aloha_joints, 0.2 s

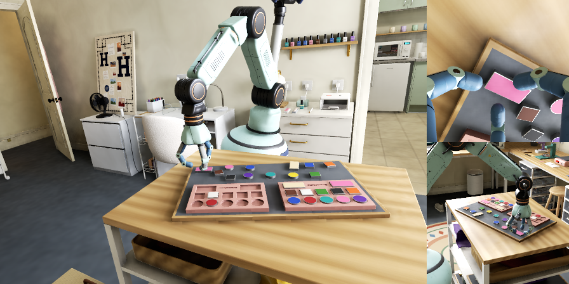R joints 102 34 98 12 51 -130, -130 -513 28, 0 0 -100, 94 34 0, 40, tips 0 -28 132, 24 14 133, -24 14 132. Torso joints 235. Base. Camera 287 -1187 384, -44 84 -33, 89 44 -9
[1.785, 0.601, 1.702, 0.210, 0.886, -2.264, 0.28, 0.000, -0.028, 0.132, 0.024, 0.014, 0.133, -0.024, 0.014, 0.132, 0.235, 0.000, 0.000, 0.000]

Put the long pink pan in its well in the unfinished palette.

[1.783, 0.605, 1.702, 0.208, 0.883, -2.262, 0.28, 0.000, -0.028, 0.132, 0.024, 0.013, 0.133, -0.024, 0.014, 0.132, 0.235, 0.000, 0.000, 0.000]
